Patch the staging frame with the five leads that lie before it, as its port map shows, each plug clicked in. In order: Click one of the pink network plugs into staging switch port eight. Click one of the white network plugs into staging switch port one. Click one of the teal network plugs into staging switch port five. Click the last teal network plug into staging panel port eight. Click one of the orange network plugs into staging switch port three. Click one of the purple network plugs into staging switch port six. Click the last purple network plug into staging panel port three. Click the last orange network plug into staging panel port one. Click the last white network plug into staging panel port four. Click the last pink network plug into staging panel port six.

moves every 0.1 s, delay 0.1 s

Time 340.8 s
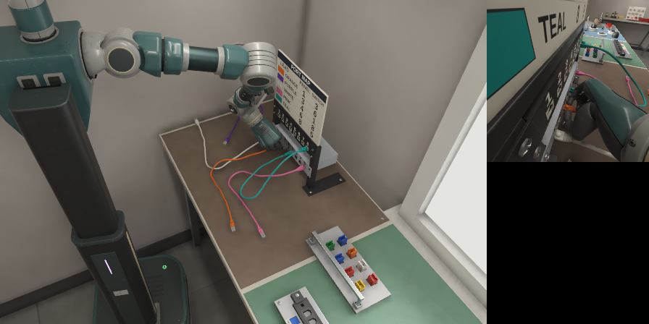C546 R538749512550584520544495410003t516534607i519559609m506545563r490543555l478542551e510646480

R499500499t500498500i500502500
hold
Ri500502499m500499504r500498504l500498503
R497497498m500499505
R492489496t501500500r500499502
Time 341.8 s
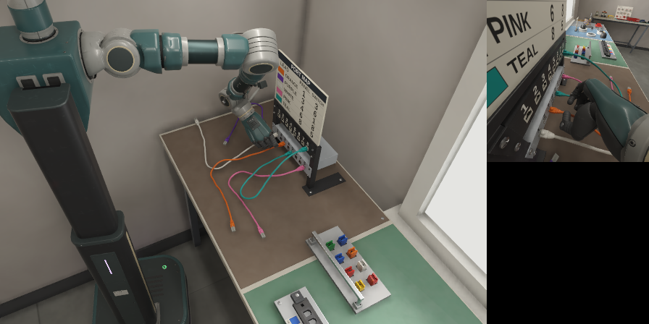C546 R526740508549586513532497405006t517532606i518562608m506543572r490541563l479539558e511636483

R473490493500519504500m500500502r500500502l500500502
R474490494500519504500
R474490493501520504500r500499501
R474490494501520504500r500499501
R475491495501519504500
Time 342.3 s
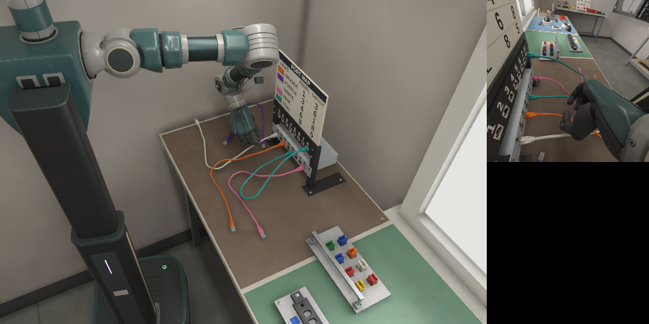C546 R513735504545589498497499400006t517532606i518562608m506543574r490541565l478539560e511634484

R477493497501519503500
R480496500501520502500
R483499503501520501500
R485503507500520501500
R487505509500519500500
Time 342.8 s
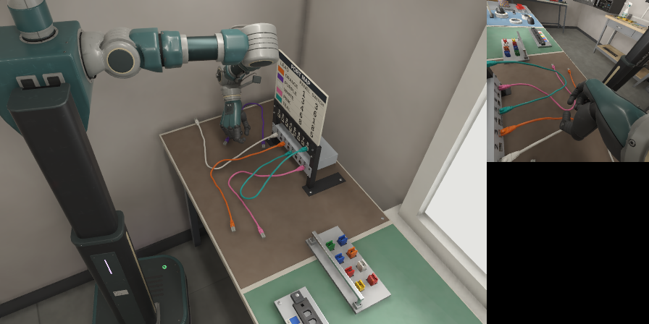C546 R504733503540591486466500406006t517532606i518562608m506543574r490540566l478539560e511634484

R487505510500519500500
R488505509500519500500
R488505509499520500500
R488505510499520500500
R488505510500519500500
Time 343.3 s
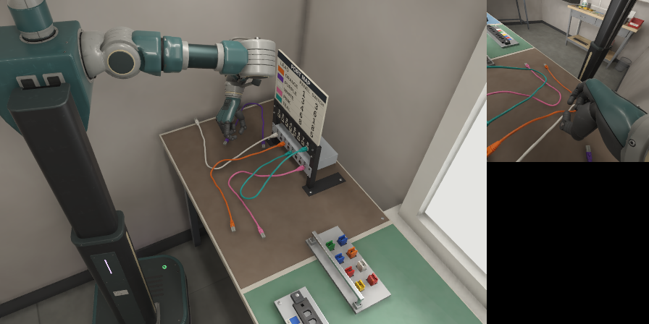C546 R498736508532590472435499424006t517532606i518562608m506543574r490540566l478539560e510643483

R488505509500519500500
R488505509500519499500
R488505509500520499500
R489505510500520500500
R489505509500519500500
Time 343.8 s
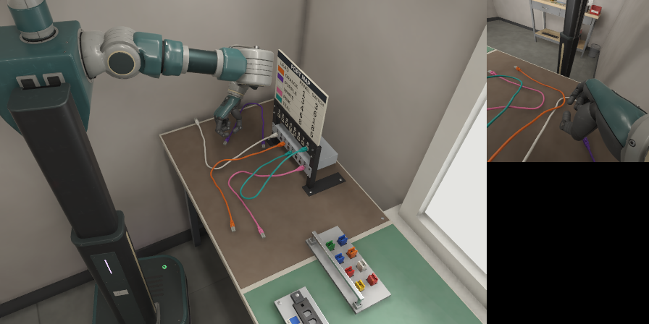C546 R491739513521590462413500451006t517532606i518562608m506543574r490540566l478539560e509650483

R489505509500519500500
R489506510500520500500
R491509514500520500500
R493514518499519500500
R495520524499519500500
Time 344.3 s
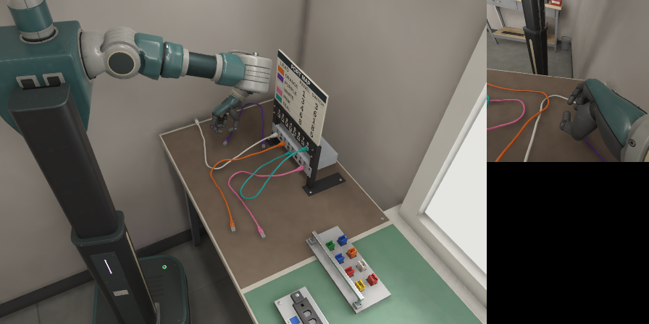C546 R486743519506590456401499484006t517532606i518562608m506543574r490540566l478539560e507654483

R498524528500519499500
R500526530500518499500
R501525529500516499500
R500522525500514500500
R500517520500511500500
